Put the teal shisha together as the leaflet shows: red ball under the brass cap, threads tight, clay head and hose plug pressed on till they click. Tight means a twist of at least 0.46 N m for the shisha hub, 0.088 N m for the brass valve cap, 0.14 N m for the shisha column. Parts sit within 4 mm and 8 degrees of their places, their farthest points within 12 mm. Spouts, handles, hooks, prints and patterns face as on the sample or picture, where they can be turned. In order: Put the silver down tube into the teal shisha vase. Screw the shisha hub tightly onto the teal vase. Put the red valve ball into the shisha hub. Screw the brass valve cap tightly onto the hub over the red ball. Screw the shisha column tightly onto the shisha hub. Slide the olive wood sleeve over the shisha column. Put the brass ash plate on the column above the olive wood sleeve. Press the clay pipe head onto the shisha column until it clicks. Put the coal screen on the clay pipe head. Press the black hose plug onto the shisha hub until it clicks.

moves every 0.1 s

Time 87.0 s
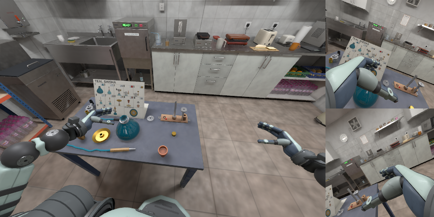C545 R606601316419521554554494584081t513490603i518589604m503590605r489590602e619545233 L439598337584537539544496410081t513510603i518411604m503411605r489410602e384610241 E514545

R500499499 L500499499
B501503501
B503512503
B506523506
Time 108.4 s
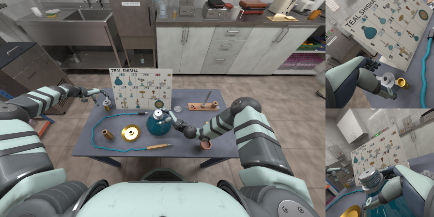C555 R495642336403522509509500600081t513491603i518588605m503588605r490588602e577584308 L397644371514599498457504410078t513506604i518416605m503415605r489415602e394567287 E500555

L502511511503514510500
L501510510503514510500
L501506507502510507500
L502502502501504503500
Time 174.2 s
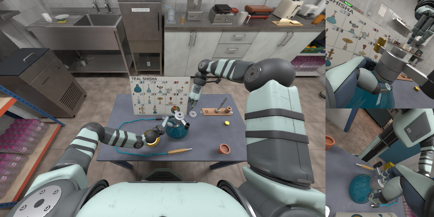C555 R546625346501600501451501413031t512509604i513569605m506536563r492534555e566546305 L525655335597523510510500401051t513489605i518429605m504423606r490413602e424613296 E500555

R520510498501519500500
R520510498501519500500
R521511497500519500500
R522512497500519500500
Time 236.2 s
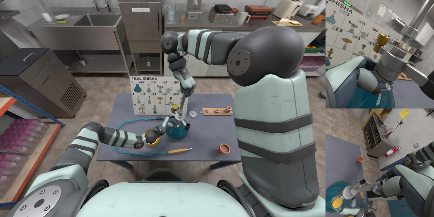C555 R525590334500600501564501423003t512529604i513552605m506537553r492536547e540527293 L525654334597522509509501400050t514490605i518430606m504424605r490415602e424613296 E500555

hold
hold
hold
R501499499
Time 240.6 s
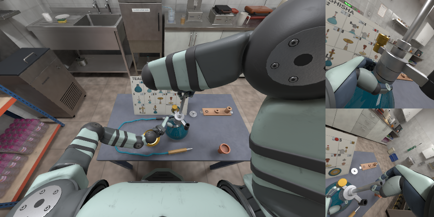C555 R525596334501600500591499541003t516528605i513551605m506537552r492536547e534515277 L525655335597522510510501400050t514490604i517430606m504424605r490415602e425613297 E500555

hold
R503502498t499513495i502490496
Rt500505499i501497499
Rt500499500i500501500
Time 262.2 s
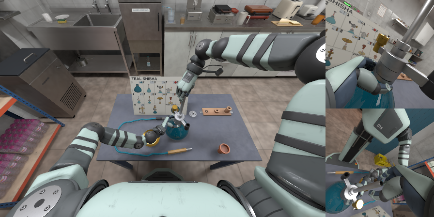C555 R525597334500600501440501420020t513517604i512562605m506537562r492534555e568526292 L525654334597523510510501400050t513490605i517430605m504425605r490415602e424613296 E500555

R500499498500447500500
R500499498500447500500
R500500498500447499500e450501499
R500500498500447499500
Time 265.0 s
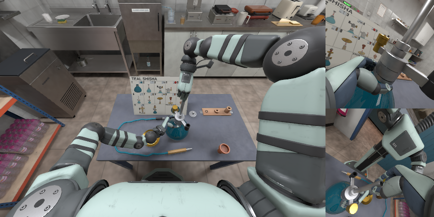C555 R526597334501600500463500407004t512528604i513552605m506537557r492534551e561527295 L525655334597522509509501400050t513490605i517430605m504425605r490415602e424613297 E500555

R499500499501550500500r500500498
R500500499501550500500m500500498r500500498
R499500500500550500500m500500498r500501498e541497478
R499499500500551500500
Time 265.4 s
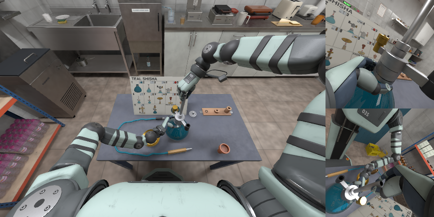C555 R526597334501600500409500458004t513527604i513551605m506537555r492534549e579525287 L525655334597522509509501400050t514490605i517430605m504425605r490415602e424613297 E500555

R499500500501551500500
R499500501501551500500
R499499501501550500500t501508497i501492497m500501499r500501499
R499500501500551500500t501506498i501493498
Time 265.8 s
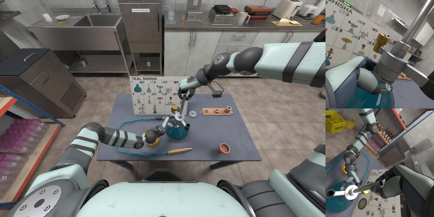C555 R525597334500600500406500534004t513527604i513551605m506537554r492535548e589521275 L525654334597523509509501400050t513490605i517430605m504425605r490416602e424613297 E500555

R500500501500550500500t500507498e494486486
R500500501501551500500i501494498
R500500501501551500500t500506498
R500500501500551500500
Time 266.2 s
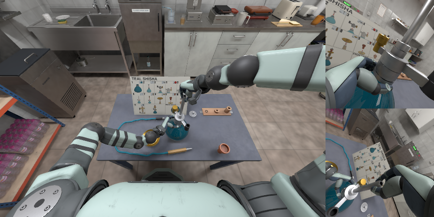C555 R525597334499600500455500589005t513527604i513551605m506538553r492536547e581513270 L525655334597523509509501400050t513490605i517430605m504425605r490416602e424613297 E500555

R501500501500551500500t500507498
R501500501500551500500
R501500501500551500500t500509498
R502500500501552500500t501511497i501493498e443504508
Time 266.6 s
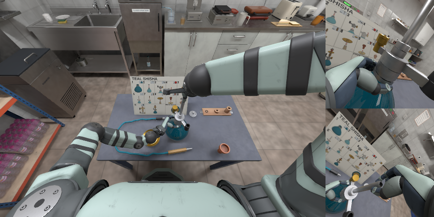C555 R525597334499600500529501596006t512526604i513550604m506538553r492536547e556507270 L525655335597522509509501400050t513490605i517430605m504425605r490416602e425613297 E500555

R502500500501552500500t502513496i501492498
R501500501500550500500t504515495i501491497
R500500501500540500500t506517494i502490496
R500500500500529501500t508519494i502489496
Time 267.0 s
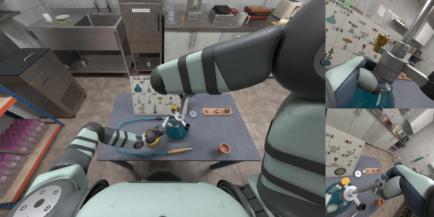C555 R526597334500600501584499555004t507527604i514548604m506538553r492536547e536512274 L525654335597522509509501400050t513490605i517430605m504425605r490416602e425613297 E500555

R501500500500516501500t510517495
R501500500499506501500t511517494
Rr500500499
hold
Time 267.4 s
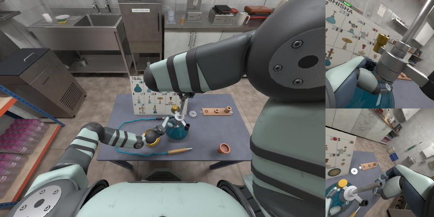C555 R525597334500600501591500541003t507527604i515549605m506538553r492536547e533514276 L525654335597522509509501400050t513490605i517430605m504425605r490416602e424613297 E500555

Rt509513496i501491497
R500500501t503504499i500497499r500500501
Rt500499500i500501500r500500501
hold
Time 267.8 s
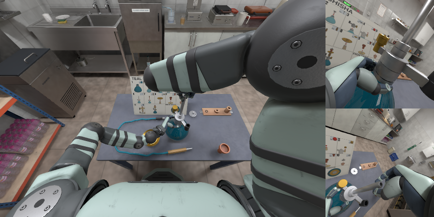C555 R525597334500600501591500541005t506526604i515550605m506538553r492536547e533514276 L525655334597522509509501400050t513490605i517430605m504425605r490416602e424613297 E500555

Rt501500500i500501500
Rt501500500i500501500
Rt502497500i500503500
Rt503493500i499507500m500499503r500499502
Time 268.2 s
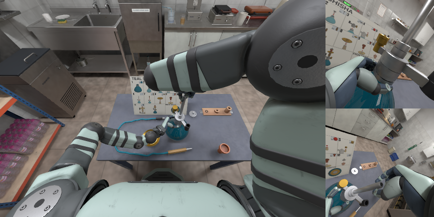C555 R525597334499600501591500542008t506524604i515552605m506538553r492536548e533514276 L525654334597522509509501400050t513490605i517430605m504425605r490416602e424613297 E500555

Rt505490500i499510500m500500505r500499504
Rt504493501r500499505
Ri499505501m499500505r500499505
Rr500499504
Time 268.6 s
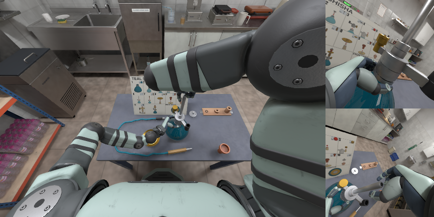C555 R525597334499600500591500542021t511516604i513561605m506538559r492534553e533514276 L525654334597522509509501400050t513490605i517430605m504425605r490416602e424613297 E500555

Rt501500500i499501500m500499503
hold
Rm500500501
Rm500500501
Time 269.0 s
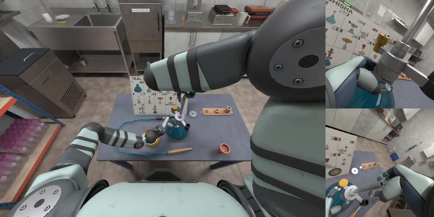C555 R525597334499600500591500542021t512516604i513562605m505537561r492534555e533514276 L525654334597522509509501400050t513490605i517430605m504425605r490416602e424613297 E500555

hold
R501498499t500498500i500502500 Lt497472493i502515498r498506501
R501489499500499501500t500496500i500505500
R502480499500497502500i500504500
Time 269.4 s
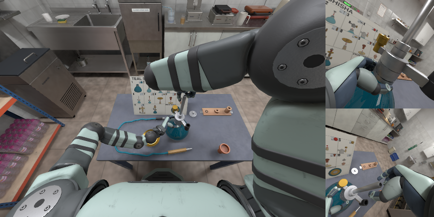C555 R525595334499600500591501542024t512514604i513564605m505537562r492534555e534513274 L525654334597522509509501400050t513490604i519430605m504425605r489416602e425613297 E500555

R505479498500492505500
R508483497500487507500
R510488497500484509500
R509492498500484509500
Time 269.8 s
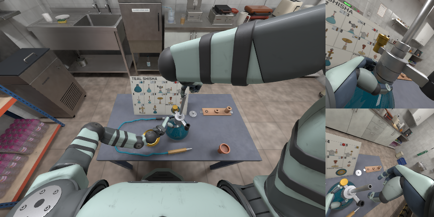C555 R528588334489599499581509557027t512512604i513567605m505537562r492534555e546507269 L525654335597522509509501400050t513490604i519430605m504425605r489416602e425613297 E500555

R508496498500484509500
R508498499500484509500
R508500499500484509500
R507501500501484509500
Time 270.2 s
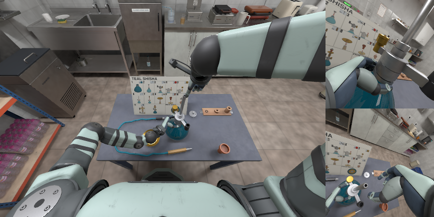C555 R531587333477597495563519575027t512512604i513567605m505537562r492534555e564506266 L525654335597522509509501400050t513490604i519430605m504425605r489416602e424613297 E500555

R507502500501485509500
R507504501500484509500
R507505501499484509500
R507506502500484510500 Li499515498m500508499r499506501
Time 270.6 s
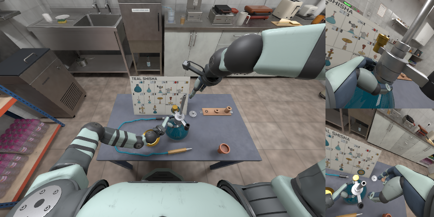C555 R533588334465593488540526588027t512512604i513567605m505537562r492534555e579510266 L525654335597522509509501400050t513490604i519430605m504425605r489416602e424613297 E500555

R506507502500485510500
R506508502500485509500
R505509503500484509500
R505510503500484509500
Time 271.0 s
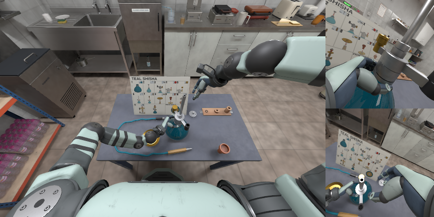C555 R536592335456587479514530594027t512512604i513567605m505537562r492534555e593518267 L525654335597522509509501400050t513490604i518430605m504425605r489416602e424613297 E500555

R504511503500484509500
R503512503500484509500
R502513504500484509500
R502513504500484509500
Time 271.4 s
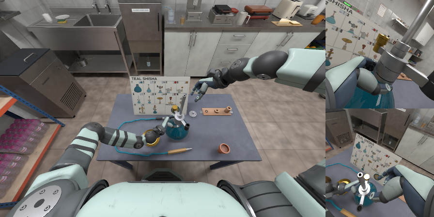C555 R537597336452581468487530594027t512512604i513567605m505537562r492534555e600527271 L525654335597523509509501400050t513490604i518430605m504425605r489416602e424613297 E500555

R501513504500484509500
R500514503500485509500
R499515504500485509500 Lt498472493r500506501
R498516504500484509500
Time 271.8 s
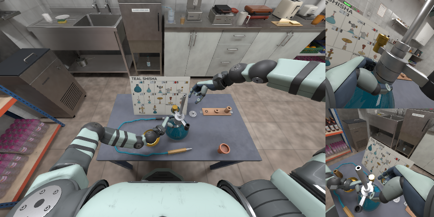C555 R538603338450575456461526588027t512512604i513567605m505537562r492534555e603535277 L525654335597523509509501400050t513490604i518430605m504425605r489416602e424613297 E500555

R497517504500484509500
R496517504500485509500
R495517503500485510500
R493518503500484510500
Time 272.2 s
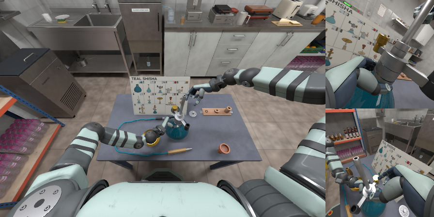C555 R537611340452568444438519576027t512512604i513567605m505537562r492534555e602545286 L525654334597523509510501400050t513490604i518430605m504425605r490416602e424613297 E500555

R492519503500484509500
R490520503500485509500
R489521502500485509500
R488521502500485509500
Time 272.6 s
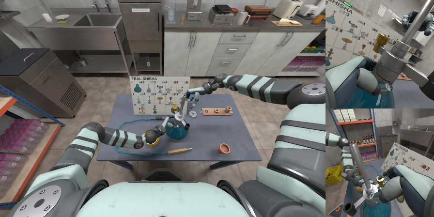C555 R533620341459561433419509558027t512512604i513567605m505537562r492534555e596557296 L525654334597523509510501400050t513490604i518430605m504425605r490416602e424613297 E500555

R488519501501486508500
R489518501501487507500
R493510500500492505500
Lt499473494
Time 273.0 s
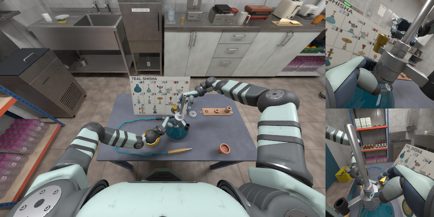C555 R529627341465558426410500543027t512512604i513567605m505537562r492534555e589569303 L525654334597522509509501400050t513490604i518430605m504425605r490416602e424613296 E500555

hold
hold
R498503494
R495506490
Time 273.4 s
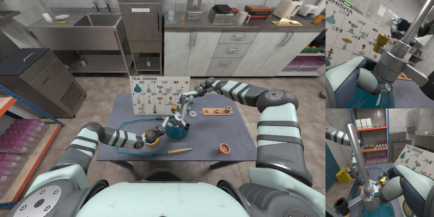C555 R529628340465558426410500543027t512512604i513567605m505537562r492534555e589569303 L525654334597523509509501400050t514490604i518430605m504425605r490416602e424613296 E500555

R494507488
R494507488500501499500
R494507489
R495506490
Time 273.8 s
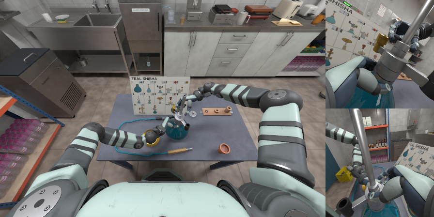C555 R526631336465558426410501543027t512512604i513567605m505537562r492534555e590568302 L525654334597523509509501400050t514490604i518430605m504425605r490416602e424613297 E500555

R497503493
hold
hold
R499500499
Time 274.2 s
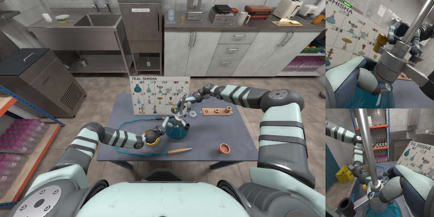C555 R526632334465558426410501543027t512512604i513567605m505537562r492534555e591568302 L525654334597523509509501400050t514490604i518430605m504425605r490416602e424613297 E500555

Rt501503500i500498500
Rt501506500i500495500
hold
Rt500505500i500495500
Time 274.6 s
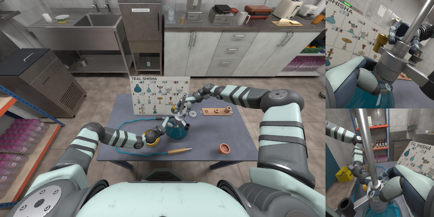C555 R526632335465558426410501543021t513516604i513563605m505536562r492534555e590568302 L525654334597523509509501400050t514490604i518430605m504425605r490416602e424613297 E500555

Rt500504500i500495500
Rt500504500i500495500
Rt500504500i500495500
Rt499500500i500499500
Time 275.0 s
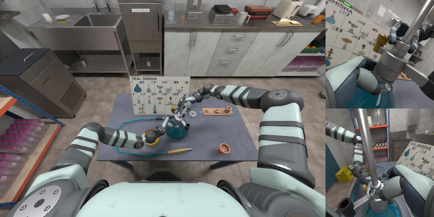C555 R526632335465558426410501543015t513520605i513559606m505536562r492534555e590568302 L525654334597523509509501400050t514490604i518430605m504425605r490416602e424613297 E500555

Rt501511497i502489497m500500499r500500499
Rt502522492i503478492m500500498r500500497
Rt503530488i505471487m500500497
R499500499500504500500i505472488m500500497
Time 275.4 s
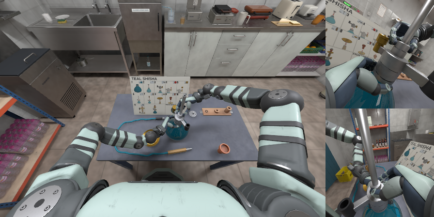C555 R526632334465558426410501543012t513522604i512557605m505536560r492534553e590568302 L525654334597523509509501400050t514490604i518430605m504425605r490416602e424613297 E500555

R500499499500508500500t503529488i505472488m500500497r500500498
R501499498500512500500t503530488m500500497r500500498
R501500498500515500500t503527490i504475490r500500498
R500499498500517500500t502518494i502482494m500500497r500500498
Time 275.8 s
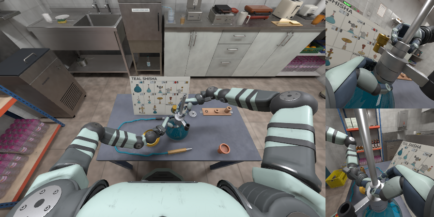C555 R526632334453558433418501558012t513522604i514557605m505536556r492534550e596566298 L525654334597522509509501400050t514490604i518430605m504425605r490416602e424613297 E500555

R500499498500516500500t501513497i500487496r500500498
R500499498500513500500t502516496i500484495m500500498r500501498e515501488
R500499498500510500500t502513497i501486496m500501498
R499500498501506500500r500501499
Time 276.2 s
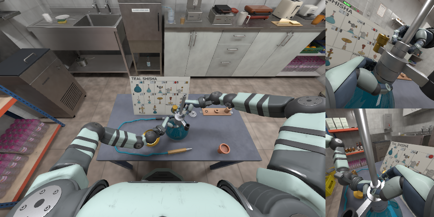C555 R526632334441557444431501573013t512521604i513557605m505537553r492535548e603565292 L525655334597523509509501400050t514490604i518430605m504425605r490416602e424613297 E500555

R499500499t503515496i502485496m500501499
Rr500501499
Rt503518495i502482494
Rt504522493i503477492
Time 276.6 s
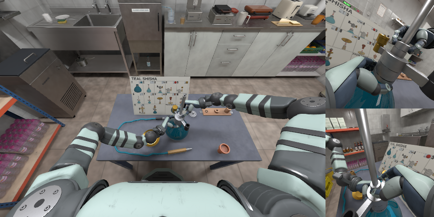C555 R526632334440558445433500574013t512522604i513557605m505538552r492536547e604565292 L525655334597522509509501400050t514490604i518430605m504425605r490416602e424613297 E500555

R499500499500504500500t504525491i504475490
R500500498500508500500t504528489i505473488
R500500498500512500500t505530488i505472487
R500500497500516500500
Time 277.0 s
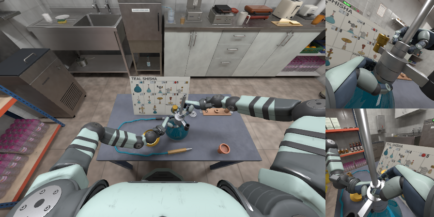C555 R526632334434558451441500580012t512522604i514557605m505538552r492536547e606565289 L525655334597522509509501400050t514490604i518430605m504425605r490416602e424613297 E500555

R500499497500517500500t505526491i503474489
R499499497500517500500t506528489i503471487
R498500498501514500500t506524491i502472488
R499500498501511500500t507526490i503471487
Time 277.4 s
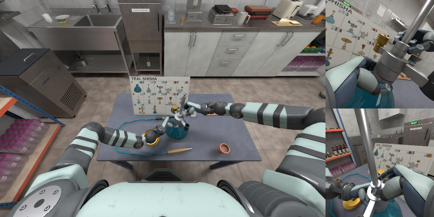C555 R526632334425558467460501592012t510524603i515558606m505538552r492536547e611565283 L525655334597523509509501400050t513490604i518430605m504425605r490416602e424613297 E500555

Rt508527490i503469486
Rt508526490i502469485
Rt509526490i504470486
hold
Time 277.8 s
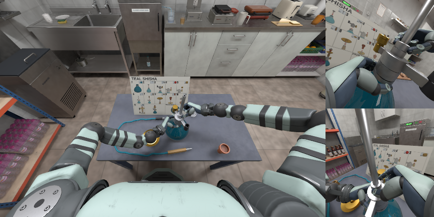C555 R526632334424558471464501593011t510524603i513558606m505538552r492536547e612565282 L525655335597522508508501400050t513490604i518430605m504425605r490416602e424613297 E500555

R499500500500502501500
R499500500500505500500
R499500499501509500500t511526490
R499501498501513500500
